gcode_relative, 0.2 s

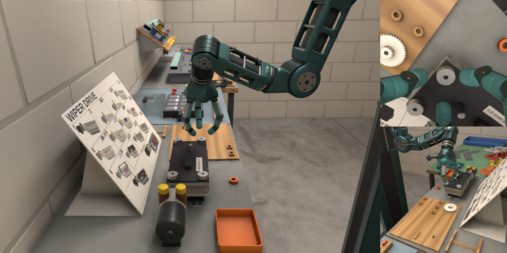R 407 131 984, 0 0 -100, -52 85 0, 41, tips 0 -29 152, 25 14 153, -25 14 153. Base. Camera 124 873 1329, 36 -85 -39, -92 -39 -2

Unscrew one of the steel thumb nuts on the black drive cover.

G91 G1 X0.2 Y-0.2 Z-0.5 A0.2 B0.1 C0.0 S40.9
